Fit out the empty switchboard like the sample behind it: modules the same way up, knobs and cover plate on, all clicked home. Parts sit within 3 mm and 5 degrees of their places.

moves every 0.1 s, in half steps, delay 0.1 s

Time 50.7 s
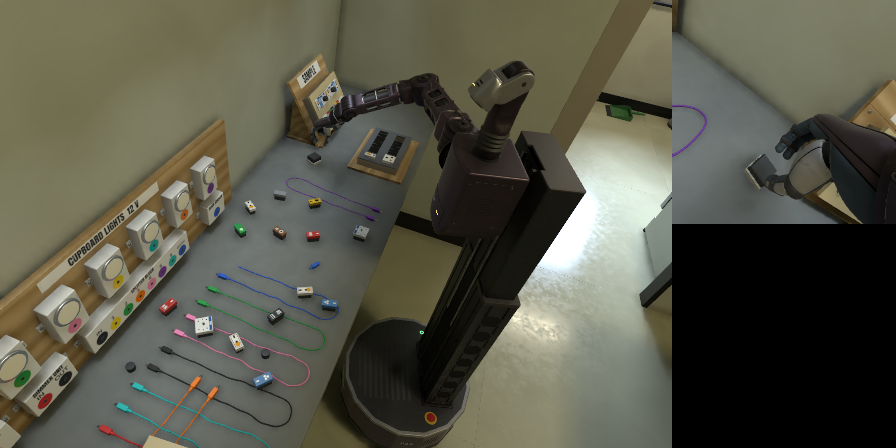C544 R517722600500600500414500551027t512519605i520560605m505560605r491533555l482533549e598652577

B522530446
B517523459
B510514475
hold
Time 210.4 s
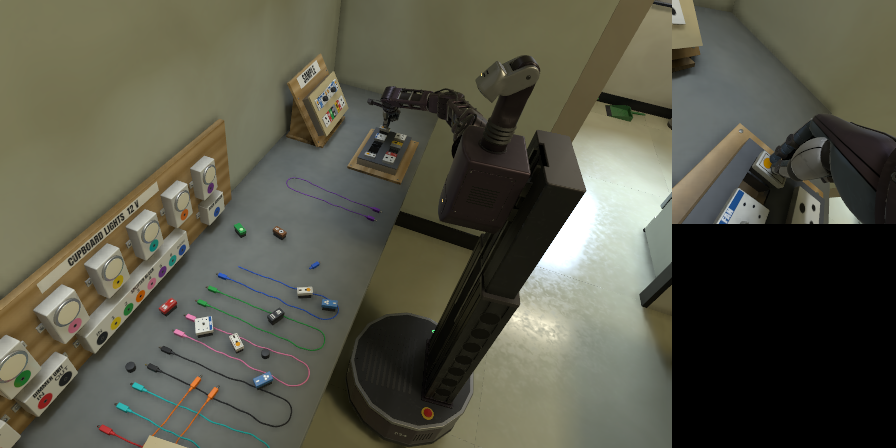C544 R583732654499600498537502593000t513536605i520543606m505544605r491534555l482533550e622668587

R499526496t501512495i498494497m500495497l501500498
R499526498t501512495i498493497m500495497r500500498l501500498
R500528498r500500498l501501498
R500534498r500500498
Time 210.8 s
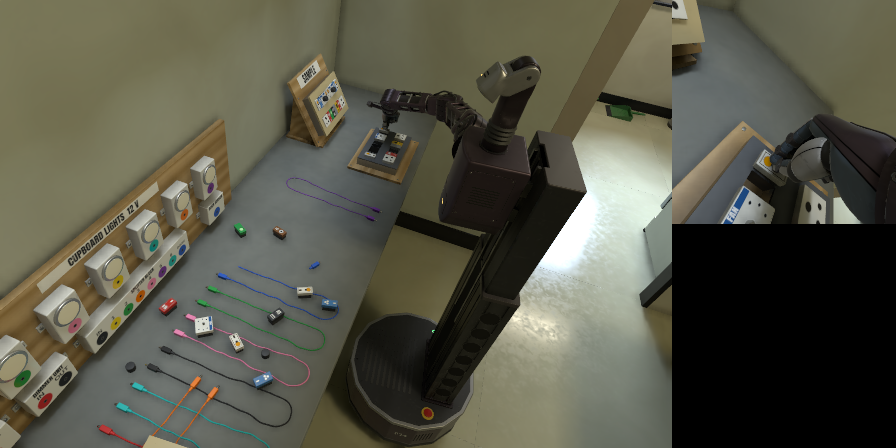C544 R583735654499600499537501593000t513537604i520541605m506542604r491534553l482533547e620670586

R500536498i498494498r500500498l500500498
Rr500500498l500500498
R499528498
R499510498t501507497i499498499m499498499r500501500l500501500
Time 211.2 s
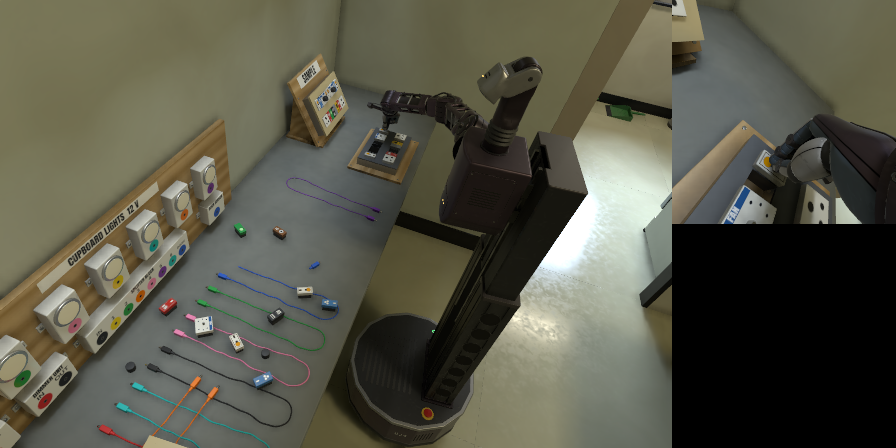C544 R583735654498600499537501593000t513537604i520541605m506542604r492534551l482533545e620671586

R499490498t500499499i500503500m500503500r500500502l500500501
R499486498t500493500i500507500m500506501r500498503l500499505
Rt500493501i500507501r500498503l500499504
Ri500505500r500499502
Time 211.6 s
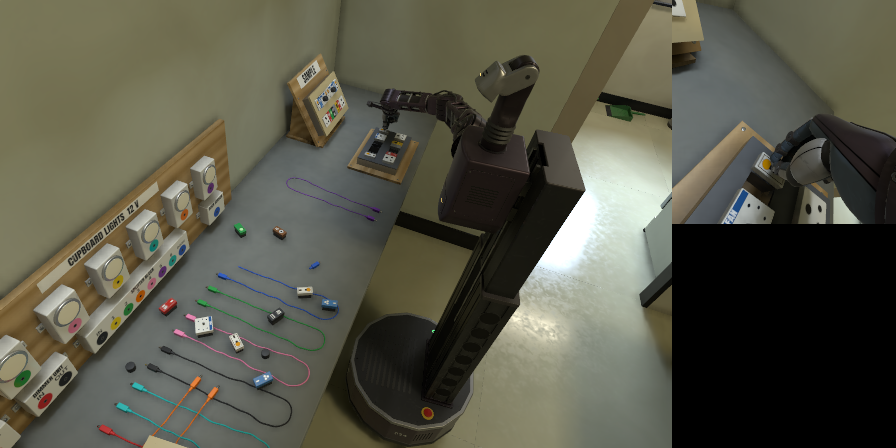C544 R583734655499600498536502593001t513533604i520546605m506547605r492533553l482533549e621669587

hold
R500498498t500499500r500501501
hold
Rr500501501
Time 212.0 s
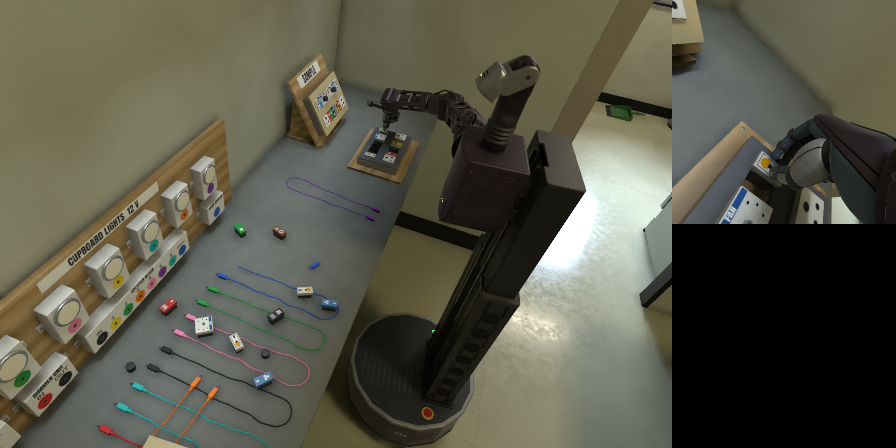C544 R583733654499600498536502593006t513530604i520549605m506548605r492533555l482533550e622669587

R500498498
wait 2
R500484498
R499468496500498500500t500494500i500506500m500506500
R491452479502486500500t500485500i500515500m500515500
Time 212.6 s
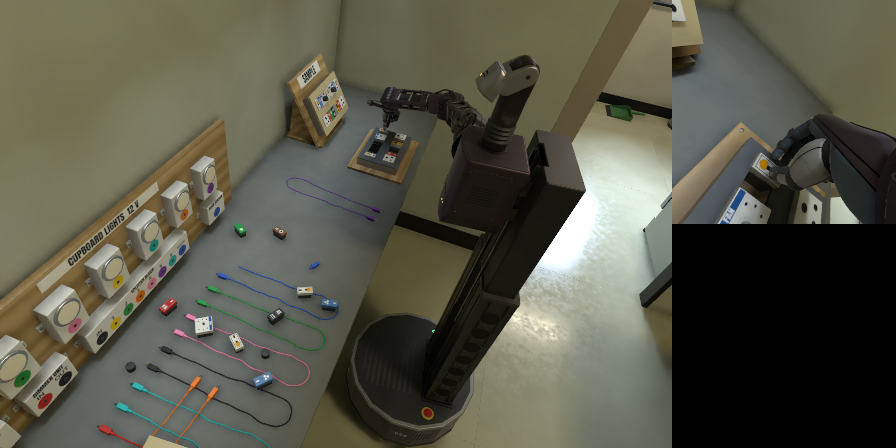C544 R582730654499600498536502593008t513529604i520550605m506549605r492534555l482533550e622667587

R484448457504472499500
R471462423502450499500
R462486400500436500500
R465500407498442500500
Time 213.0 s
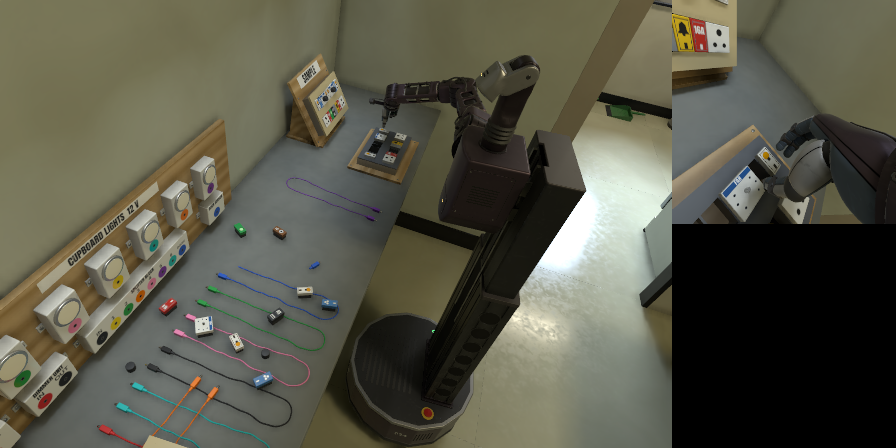C544 R577723641500600501506499600035t513516604i520563605m506563605r492534555l482533550e631651588

R474504430498456500500
R486502464498476500500
hold
R499500496
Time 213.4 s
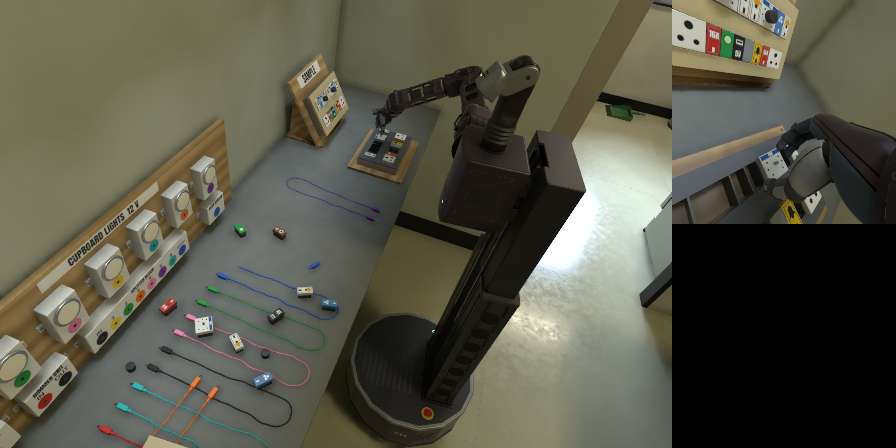C544 R574724632501600500485500599036t512515604i520564605m506563605r492534555l482533550e632645588

hold
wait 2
B500501501
B502505508
B505513521
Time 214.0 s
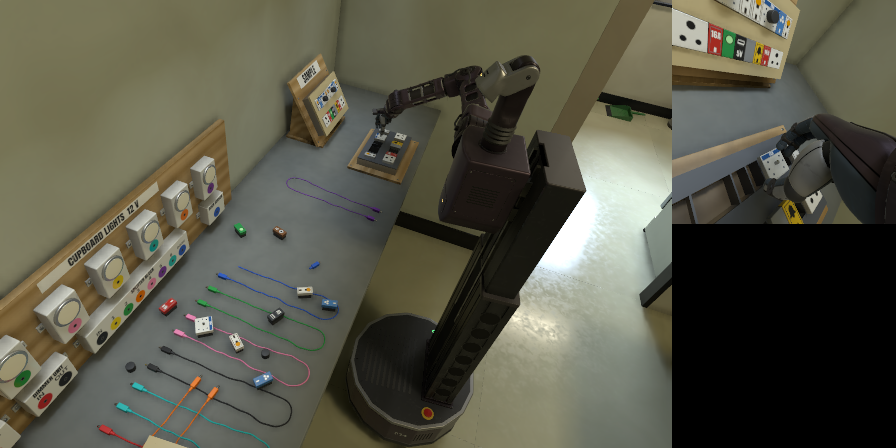C544 R573724632500600500485500599036t512515604i520564605m506563605r492534555l482533550e631645587

B509523536
B512532549
B515539560
B516544568
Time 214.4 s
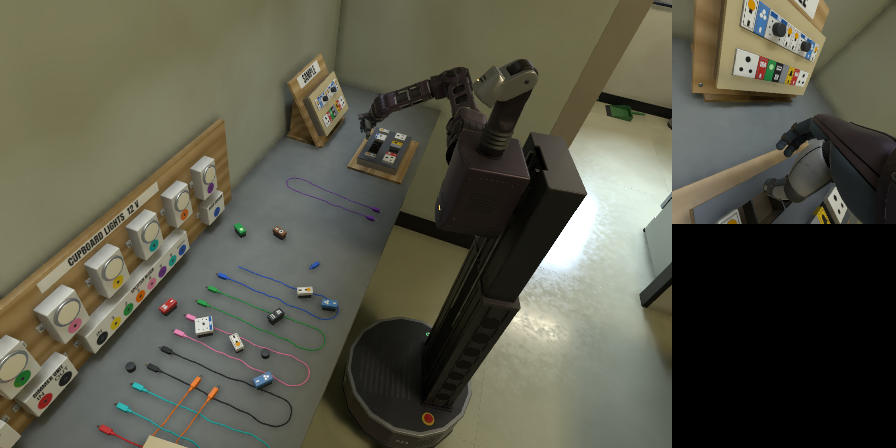C544 R548724615500600500474501597036t512515604i520564605m506563605r492534555l482533550e608645576

B517547573
B517547573
B516546571
B515544567
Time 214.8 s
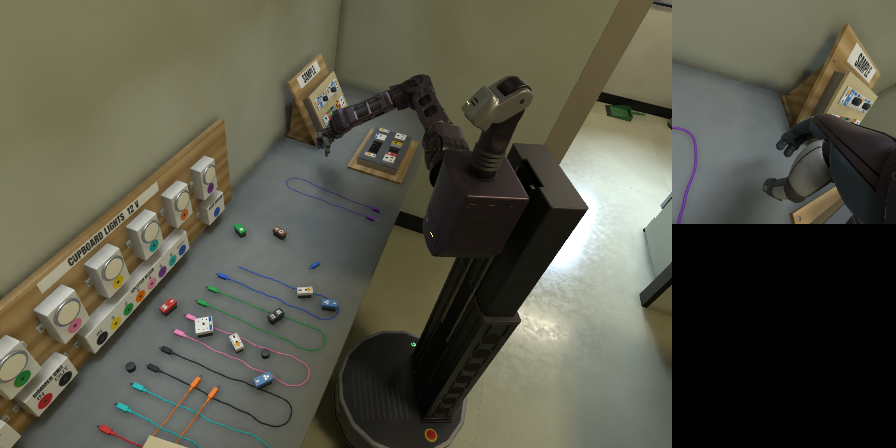C544 R507724577501600500454500589036t512515604i520564605m506563605r492534555l482533550e574645551

B514539560
B512531548
B509522535
B505513520
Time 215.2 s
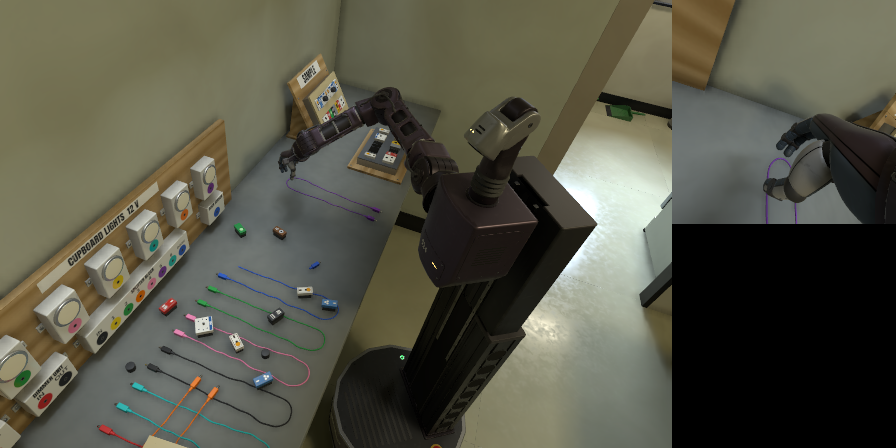C544 R482723541501600500440500580036t512515604i520564605m506563605r492534555l482533550e554646530

hold
hold
hold
hold
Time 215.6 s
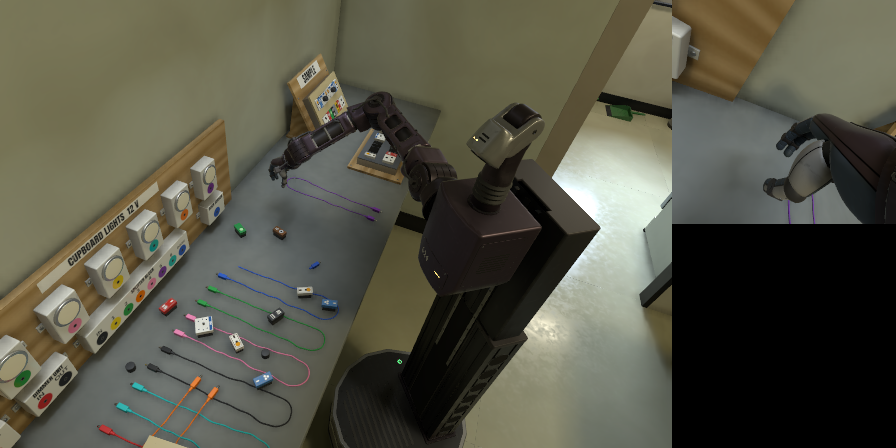C544 R480724537501600500438501579036t512515604i520564605m506563605r492534555l482533550e553646528

hold
hold
hold
hold
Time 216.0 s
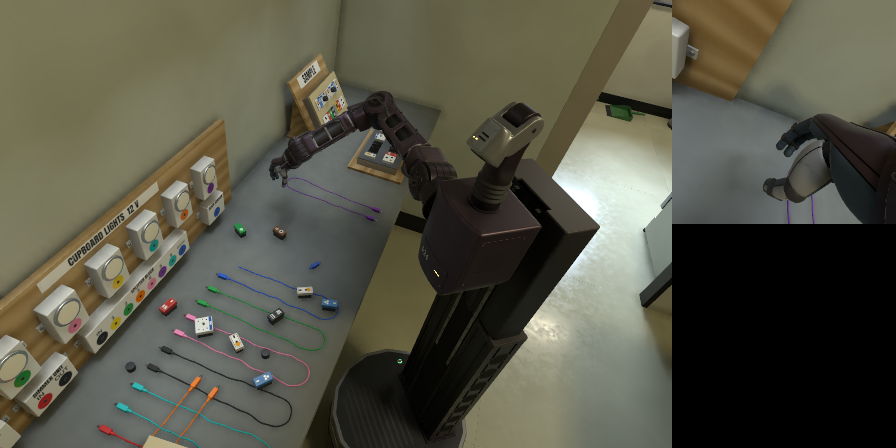C544 R480724537501600500438500579036t512515604i520564605m506563605r492534555l482533550e553645528

R491500486500484500500
R479502468500466500500
R464502444500440500500
R453504429500422500500
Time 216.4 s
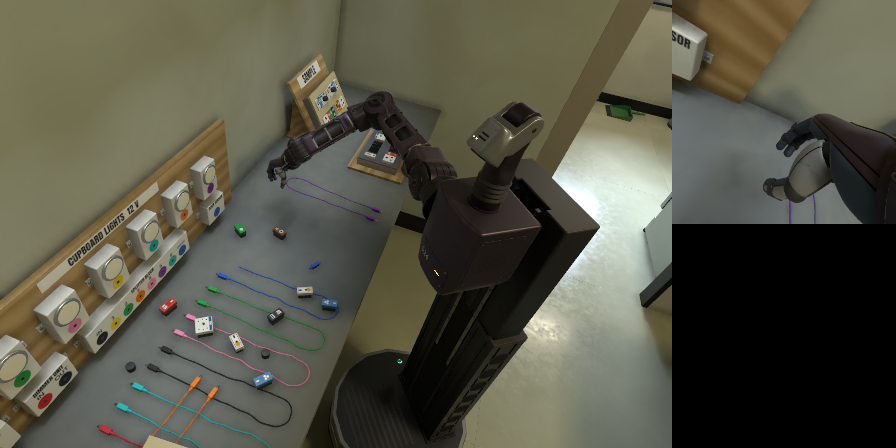C544 R476724531501600500422501562036t512515604i520564605m506563605r492534555l482533550e553647528

R447504422500410502500
R443506419500406502500
R445504421500410502500
R446504425500414500500
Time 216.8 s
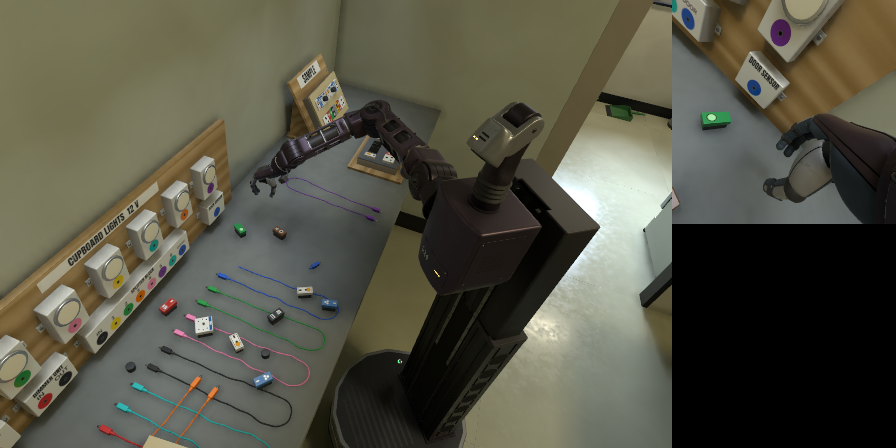C544 R466725517501600500401501511036t512515604i520564605m506563605r492534555l482533550e550658526

R448506426500414500500
R449508422500412500500
R457520432500424502500
R468534451500444502500
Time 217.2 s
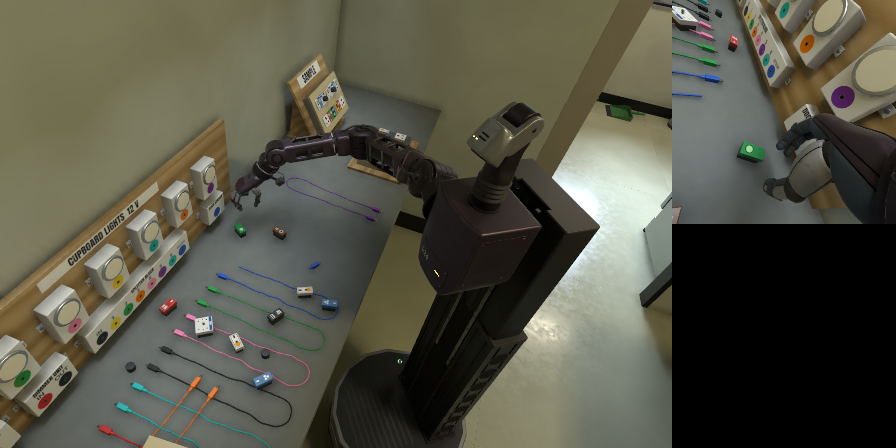C544 R455727502501600500412501453036t512515604i520564605m506563605r492534555l482533550e538674516

R486540474500470502500
R496534489
R502522499502498500500
hold
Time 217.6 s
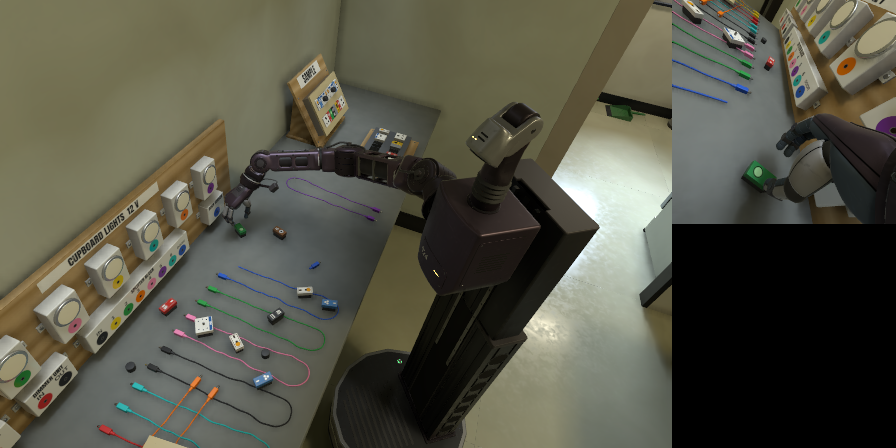C544 R452734498500600499422500437036t512515604i520564605m506563605r492534555l482533550e534680510

hold
hold
hold
hold
R504498501
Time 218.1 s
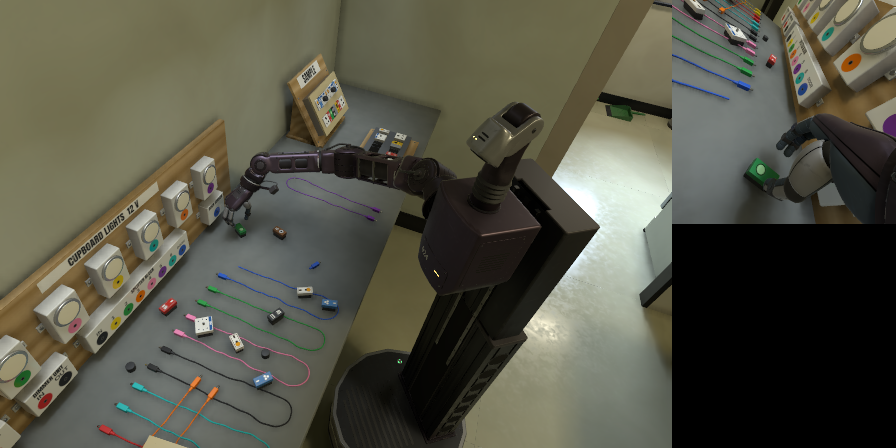C544 R452735498500600500422500437036t512515604i520564605m506563605r492534555l482533550e533680510

hold
hold
hold
R502508499
R500520498
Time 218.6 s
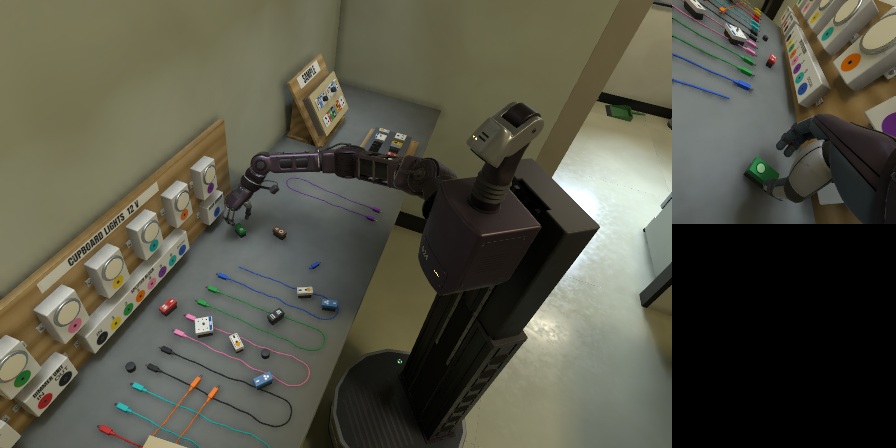C544 R452736498500600500422500437036t512515604i520564605m506563605r492534555l482533550e534680510

R500534500
R498540500
R500536500
R500524498t500507500i500494500m500494500
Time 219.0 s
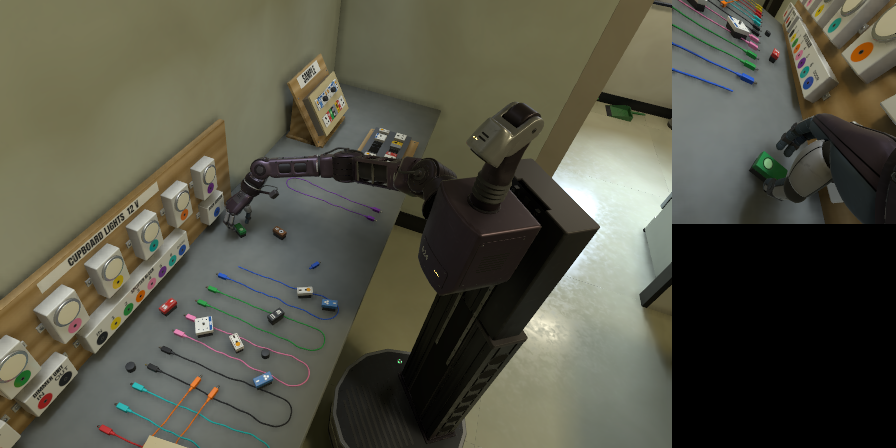C544 R452743498501600500422500437036t512515604i520564605m506563605r492534555l482533550e532683506

R502512499t500513500i500488500m500488500
Rt500513500i500488500m500488500
R502502499t500502500i499498500m500499500
Rt501505498i499499499m499499498r500500499l501500499
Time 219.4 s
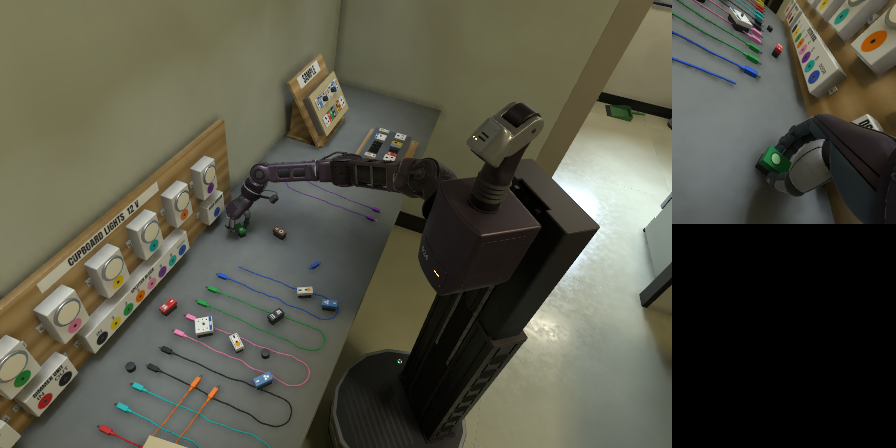C544 R452745498500600500422500437018t512523605i521555606m506555606r492534555l482533550e532684505

Rt501510496i499497498m499497497r500500497l501500498
Rt501512496i499495498m499495498
Rm500495499l501500498
Rt501510498r500500498l501500498
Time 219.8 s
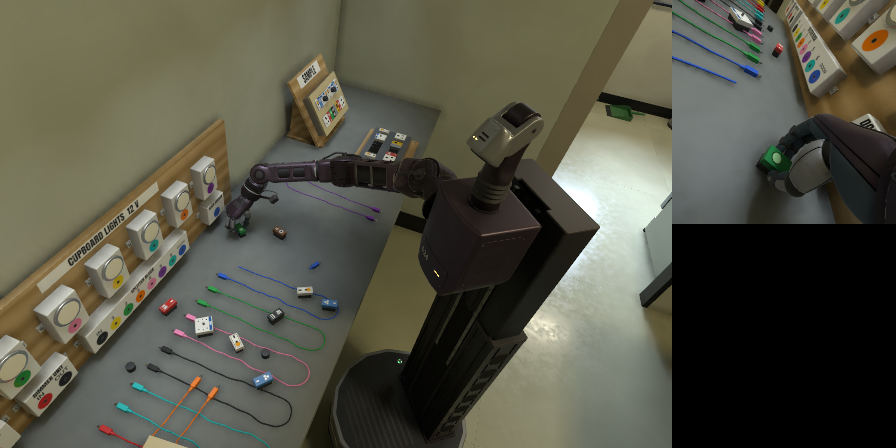C544 R452745498500600500422500437017t513525604i520555605m505555604r492534553l482533548e531684505

Rt501509498r500500498
R502490499r500500498l500500498
R502476499
R502450499r500500498l500500498
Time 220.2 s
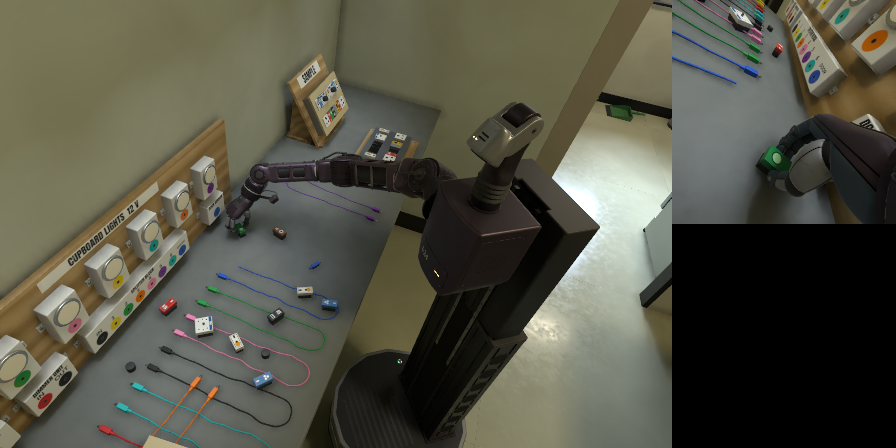C544 R452744498500600500422500437018t513525604i520555605m505555605r492533551l483533546e532684506

R502418499
R506404508501510502500
R512412526502526500500t500510497r500501498l500501499
R522438553500548500500e547444554
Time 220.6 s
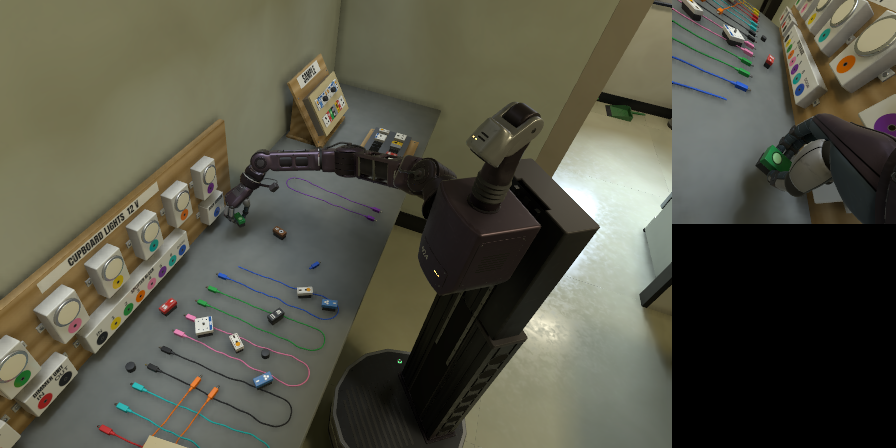C544 R453727501500600501417501444018t513525604i520555605m505555605r492533549l482533544e537675514

R529468577498570500500e555438554
R536490591500584502500
R539498596500590502500
R537498595498590501500i500495499m500495498r499501499l500501499
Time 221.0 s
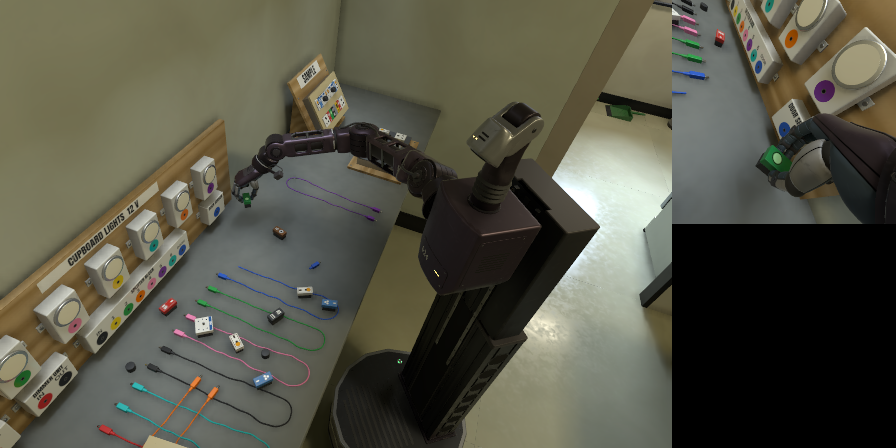C544 R458723516500600501401500487017t512525604i520555605m505555605r492534548l482534544e547662524

R535498595498592500500
R535498595500592500500
R536498597500592500500
R533498586500580500500
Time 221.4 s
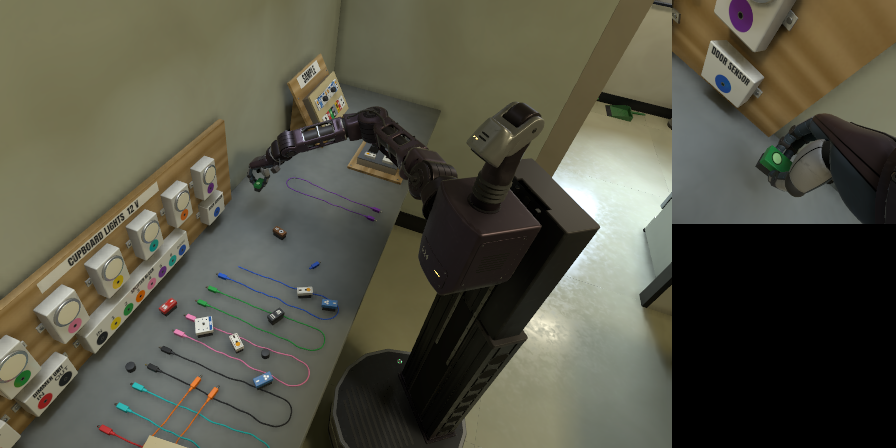C544 R466723536500600500413500549017t512525604i520555605m506555605r491535547l482535543e550655527

R526498564500560500500
R516500537500538500500
R507500514502518500500
hold
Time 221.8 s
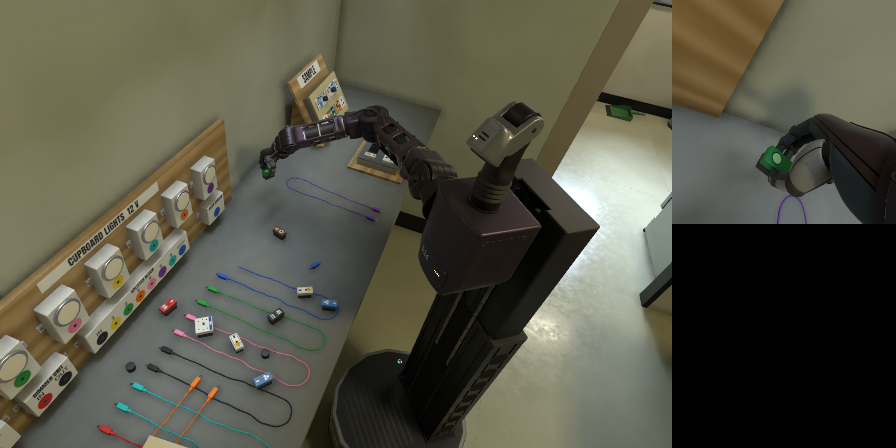C544 R470723548500600500437500577017t512525604i520555605m506555605r491535547l482535543e550656526

hold
hold
hold
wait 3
B499500497
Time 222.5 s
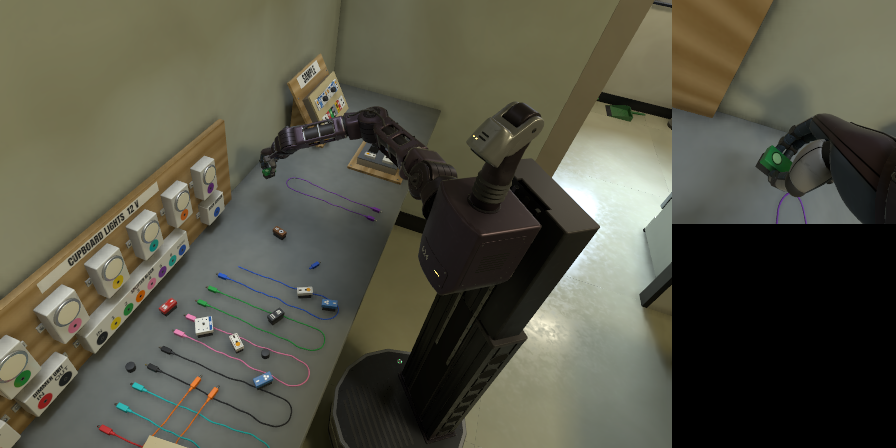C544 R470723548500600501437499578017t512525604i520555605m506555605r491535547l482535543e550657526

B496499487
B491498472
R504498499 B486498458
B482498445
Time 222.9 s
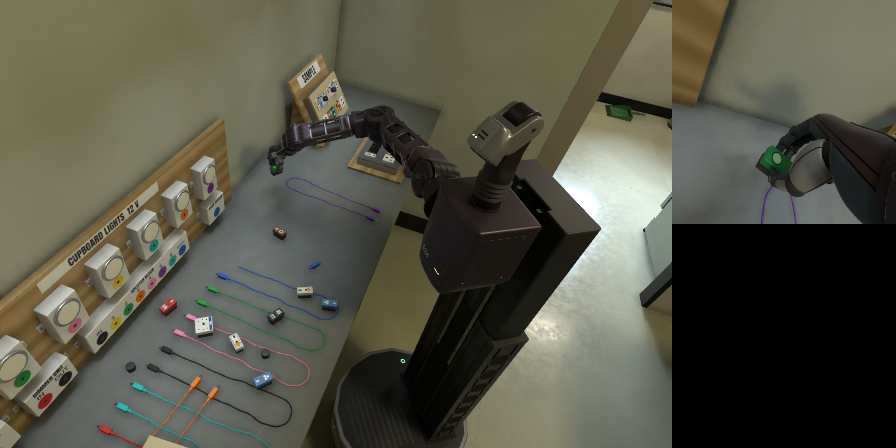C544 R482723559500600501443499582017t512525604i520555605m506555605r491535547l482535543e561657532

B480498437
B477497429
B477497428
B477497427
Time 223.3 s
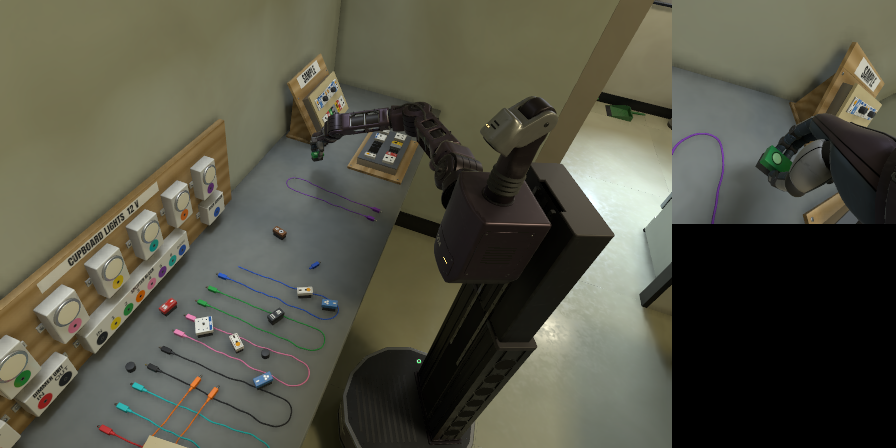C544 R522723585500600501461499592017t512525604i520555605m506555605r491535547l482535543e593657542

B477498429
B479498435
B482498444
B486498456
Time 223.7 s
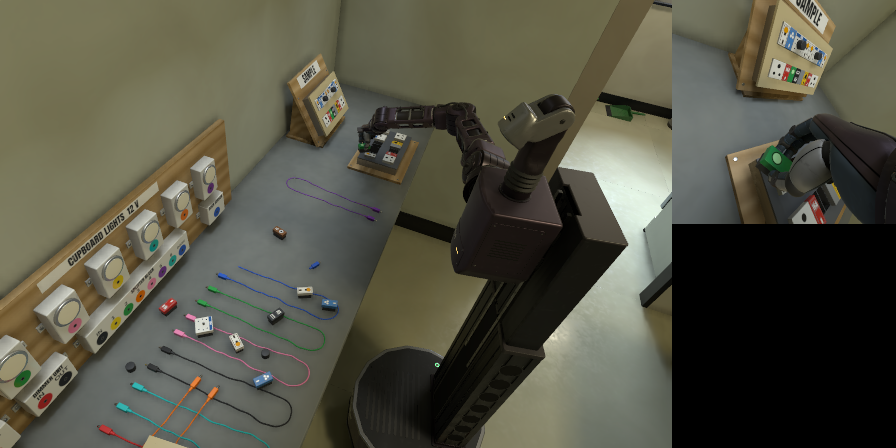C544 R564722601500600501479499598017t512525604i520555605m506555605r491535547l482535543e625657546

B490498469
B495499484
hold
hold
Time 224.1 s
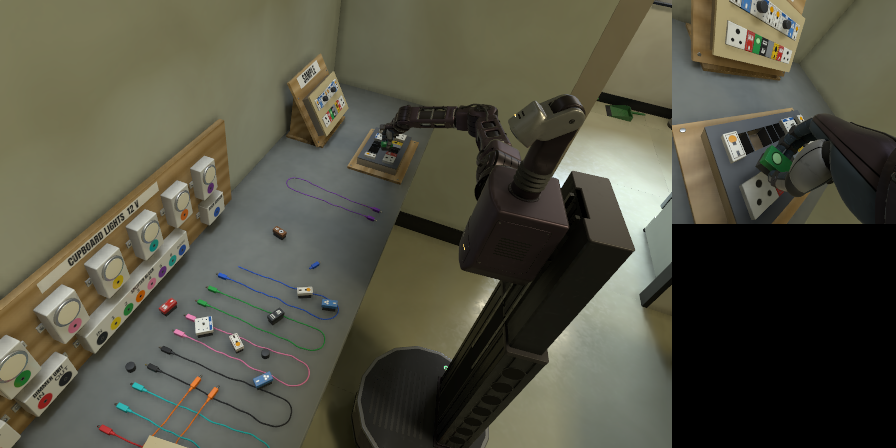C544 R578723605500600501485499599017t512525604i520555605m506555605r491535547l482535543e635657546

hold
hold
hold
hold
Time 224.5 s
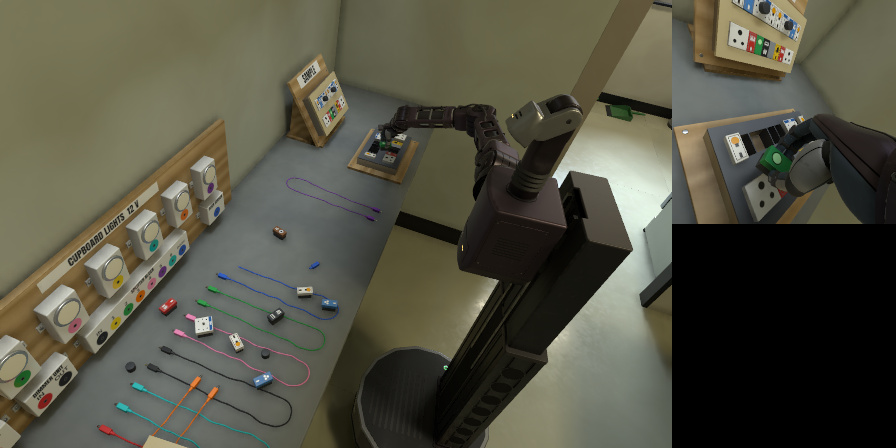C544 R577723605500600501485499599017t512525604i520555605m506555605r491535547l482535543e635657546

hold
R500498498500502500500
R511498507500514500500
R522498520500530500500
R538500538500550500500
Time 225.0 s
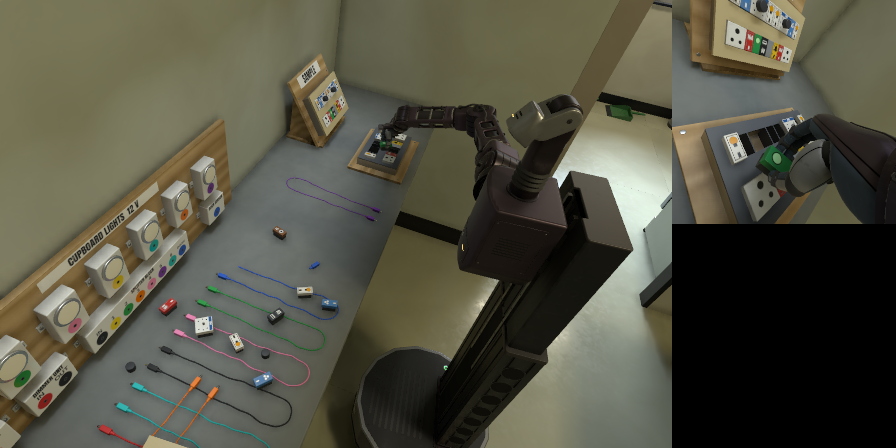C544 R578723606500600501492499600017t512525604i520555605m506555605r491535547l482535543e634658546

R550502547500564500500
R546512540500558500500
R531522526500540500500
R516526512500522500500
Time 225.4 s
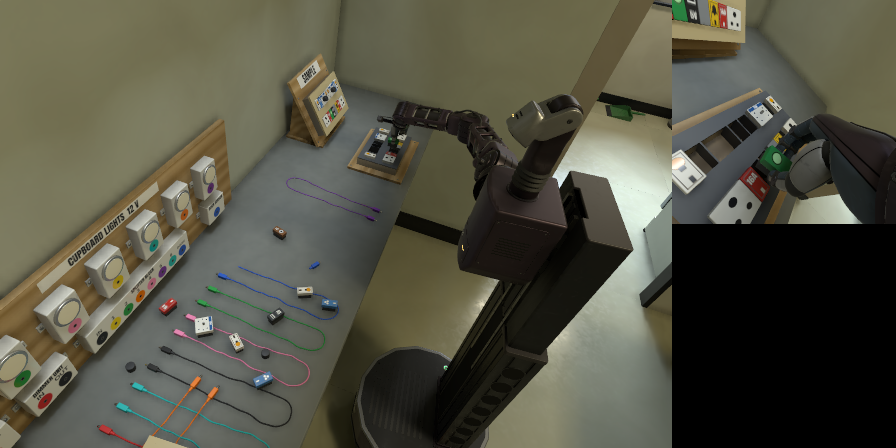C544 R587724615500600500530500596017t512525604i520555605m506555605r491535547l482535543e628667545

R506520501
R500512498
hold
hold
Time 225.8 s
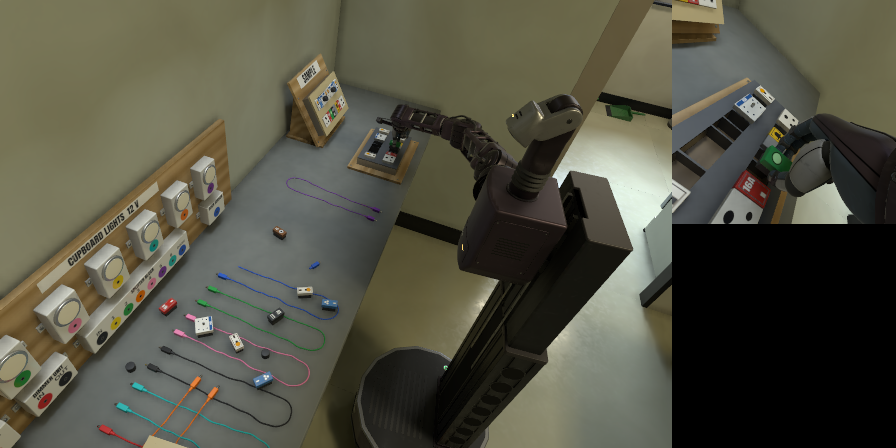C544 R588728616500600500536500593017t512525604i520555605m506555605r491535547l482535543e626669544

Rt502509498m499494498r500501500
hold
hold
R499502496502500499500
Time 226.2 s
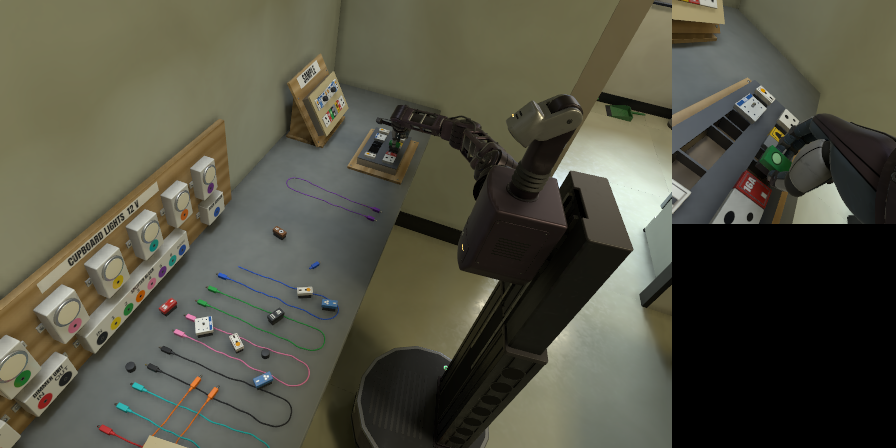C544 R588728616500600500535500594017t513524604i520555605m505554605r491536547l482535543e626669544

R497508493503502497500
R496516493
R497520495502500499500t500510497m500496498
R499522496
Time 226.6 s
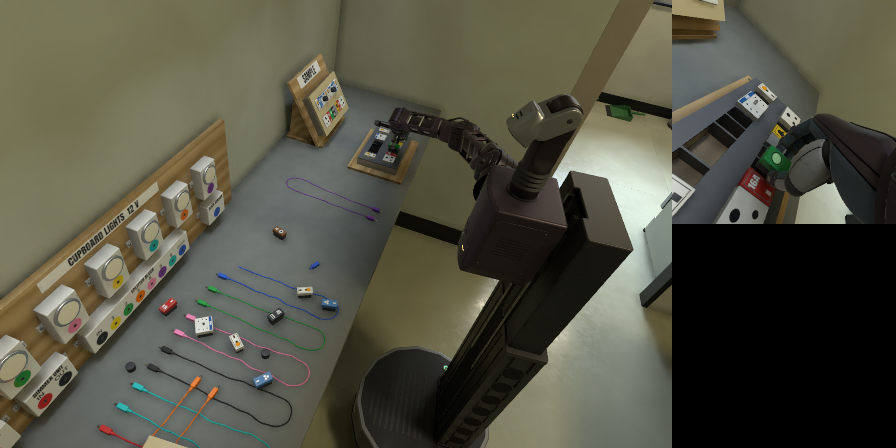C544 R587731615501600501536498593017t513524604i520555605m505554605r491536547l482535543e624671544

R501520496
R500512498
R500504498
hold
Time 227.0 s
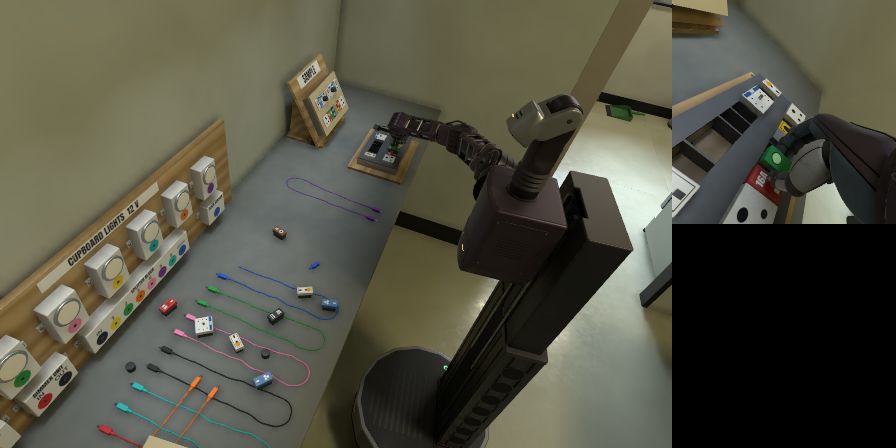C544 R588735615502600502536498593017t512525604i520555605m505555605r491536547l482535543e623673543

hold
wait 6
Rt500507498i499497499m500496499
Rt500502500i500499500m500499500
Rt500499500i500501500m500501500
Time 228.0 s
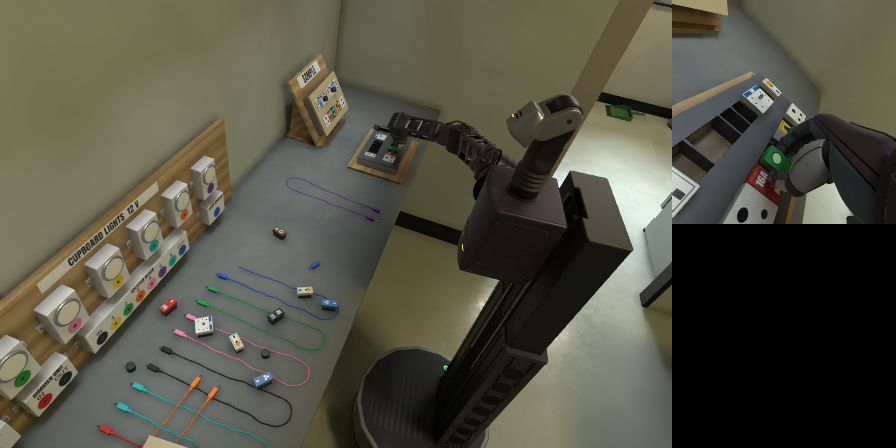C544 R588735615502600502536498593018t512524604i520555605m505555605r491536547l482535543e623673543

R499494496t500497500i500503500m500503500
R499488496t500497500i500504500m500504500
R501474496i500503500m500503500
R500466498t501505500i500496500m500496500r500498509l501498507
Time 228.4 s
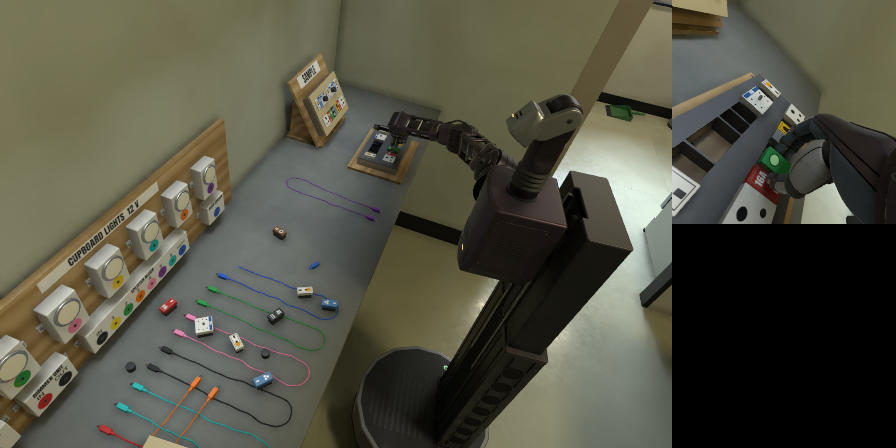C544 R587732615502600502536498593025t512521604i520559605m505559605r491536547l482535543e624672543

R502474499498500500500i500496500m500496500
R502490500498500501500i500496500m500496500r500499507
R502500500497500503500t500504500i500496500m500495500
R502502500497500503500t500503500i500496500l500500501
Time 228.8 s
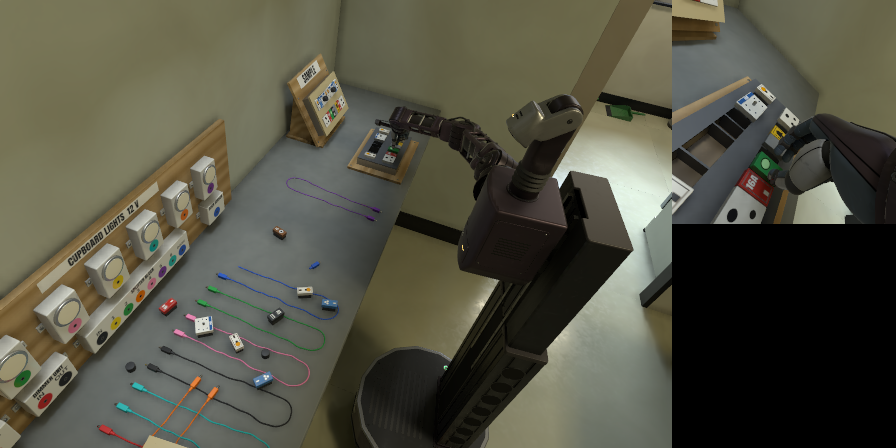C544 R588730615501600500536499593015t513527604i520554605m505554605r491534555l482533550e625670544

R502500500496500501500t500503500i500496500m500495500
R502500500t500503500i500496500m500495500
R500502498t500503500i500496500m500495500
R501504496t500504500i500496500m500495500
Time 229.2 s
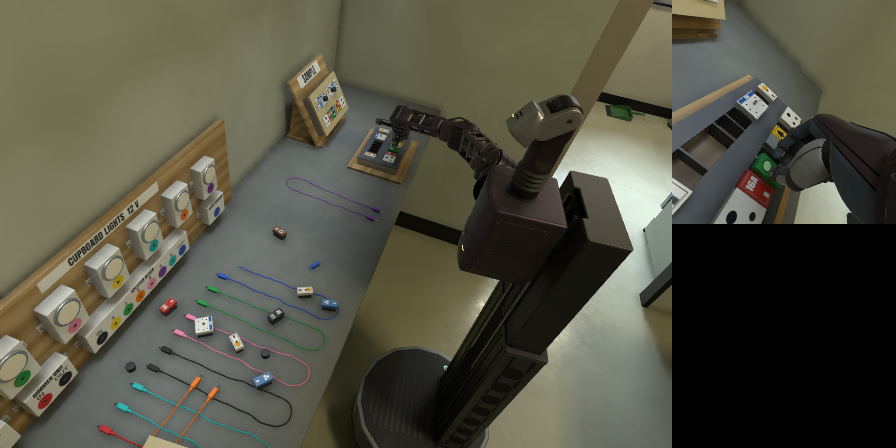C544 R588730616500600498536502593005t513530604i520549605m505548605r491534555l482533550e624671544

R501510496t500504500i500495500m500495500
R501516496t500504500i500495500m500495500
R500522498t500504500i500495500
R500524498t500502499i499499499m500499499
